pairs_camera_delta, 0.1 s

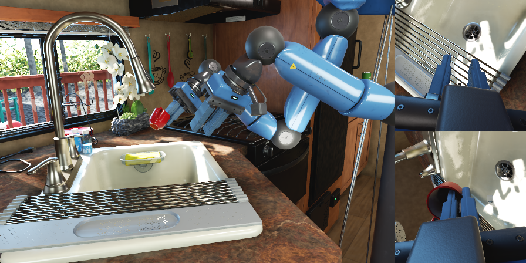R -95 -35 964, -61 73 -31, 56 68 48, 8. L 11 -11 725, -55 71 45, 78 24 57, 28. Camera 339, -2 -97 -25

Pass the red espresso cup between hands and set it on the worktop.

R: position x=+18 y=+13 z=-21 rotation rx=+6.1 ry=-6.4 rz=+0.4 grip=-8 | L: position x=-6 y=-10 z=+13 rotation rx=-1.0 ry=+4.3 rz=+3.5
